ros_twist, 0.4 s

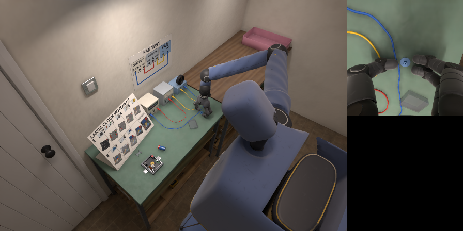R 583 -512 2, 0 0 -100, -100 8 0, 31, tips 0 -27 158, 15 26 159, -15 26 159. Base. Camera 2 434 1233, 44 -48 -76, -74 -68 -1

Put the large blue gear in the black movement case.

twist: {linear: {x: 0.000, y: 0.000, z: 0.000}, angular: {x: 0.00, y: 0.00, z: 0.00}}
gripper: {position: 0.023}
thumb: {thumb_x: 0.000, thumb_y: 0.011, thumb_z: 0.001}
index: {index_x: 0.000, index_y: -0.010, index_z: -0.001}
middle: {middle_x: 0.000, middle_y: -0.011, middle_z: 0.002}
cmd_vel: {linear: {x: 0.000, y: 0.000}, angular: {z: 0.000}}
